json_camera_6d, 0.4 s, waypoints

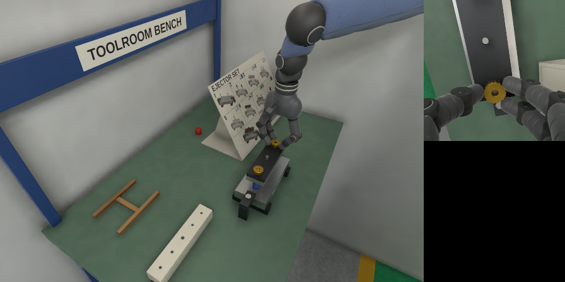R 206 -2 808, 1 78 62, -71 -43 56, 23, tips 0 -25 176, 15 20 177, -15 20 177. Base. Camera 655, -1 -78 -63
{"arm": {"position": [0.206, -0.002, 0.808], "rotation": [-0.708, 0.449, -0.545, -0.706, -0.435, 0.559], "gripper": 0.023, "thumb": [0.000, -0.025, 0.176], "index": [0.015, 0.020, 0.177], "middle": [-0.015, 0.020, 0.177]}, "base": [0.000, 0.000, 0.000]}

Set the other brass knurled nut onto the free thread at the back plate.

{"arm": {"position": [0.207, -0.004, 0.806], "rotation": [-0.041, 0.625, -0.780, -0.999, -0.012, 0.043], "gripper": 0.034, "thumb": [0.000, -0.029, 0.176], "index": [0.015, 0.028, 0.177], "middle": [-0.015, 0.027, 0.177]}, "base": [0.000, 0.000, 0.000]}
